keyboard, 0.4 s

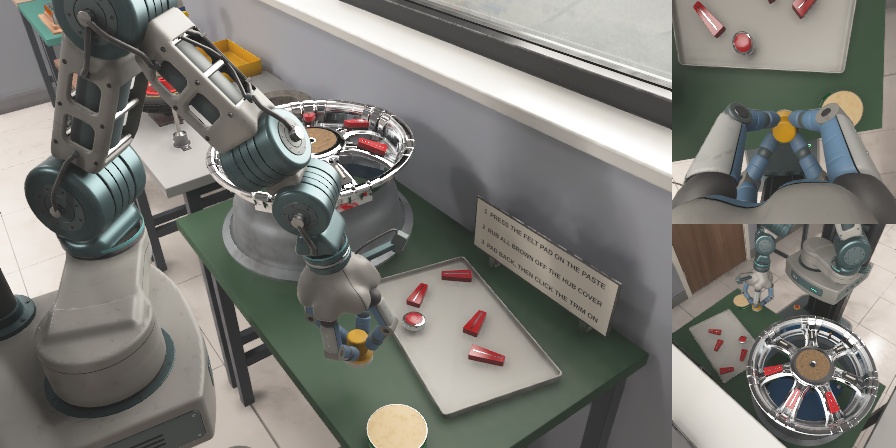R -13 649 633, 18 98 8, -38 14 -91, 24, tips 0 -20 156, 21 0 156, 0 23 157, -21 0 156. Base. Camera 747, -4 58 82, 100 7 0

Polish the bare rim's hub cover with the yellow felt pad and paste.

> d38 f10 s85 i2 e8 l2 x15
